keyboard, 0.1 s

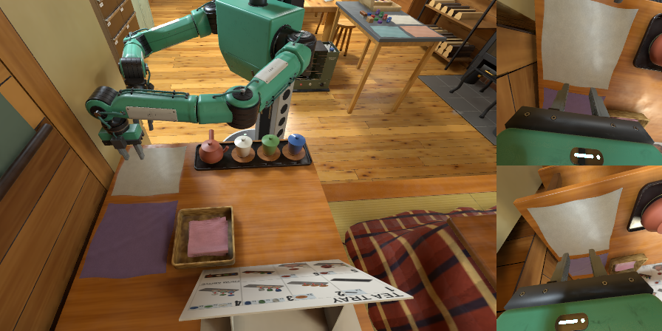R -387 573 672, 4 89 -46, 100 -1 6, 38. L -378 571 522, 1 100 0, 100 -1 7, 40. Base. Camera 725, 2 76 65, 100 -2 0

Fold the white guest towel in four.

R> f14 s1 e1 L> f15 s1
